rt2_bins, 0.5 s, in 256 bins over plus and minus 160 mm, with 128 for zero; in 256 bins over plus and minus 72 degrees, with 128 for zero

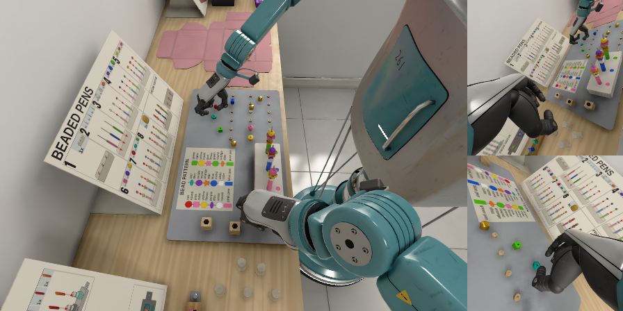R 529 -181 32, 1 0 -100, 88 48 1, 15, tips 17 26 106, 17 68 108, 6 43 74. L 393 250 211, 0 0 -100, -86 51 0, 13, tips 17 -27 106, 17 -66 107, 6 -44 74. Base. Camera 438 398 660, 2 -55 -84, -100 -3 -1

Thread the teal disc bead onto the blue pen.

0 127 128 108 129 126 128 215 128 128 128 128 128 128 128 128 128 128 128 128 128 128 128 220 128 128 128 128 128 128 128 128 128 128 128 128
